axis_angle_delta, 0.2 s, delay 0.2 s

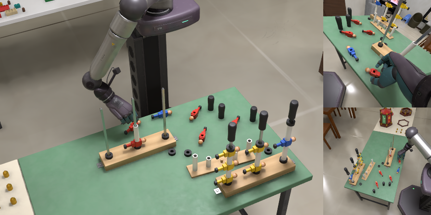R 371 -270 56, -13 28 -95, 91 42 0, 21, tips 15 22 125, 15 72 126, 7 44 74, -10 40 66, -22 39 60. Base. Camera 1781 -709 1464, -68 28 -68, 41 91 -4

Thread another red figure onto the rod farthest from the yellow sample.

position: 0.9 0.5 -2.1; gripper: 2.1; thumb: 0.0 0.0 0.0; index: 0.0 0.0 0.0; middle: 0.0 0.0 0.0; ring: 0.0 0.0 0.0; little: 0.0 0.0 0.0
base: 0.0 0.0 0.0
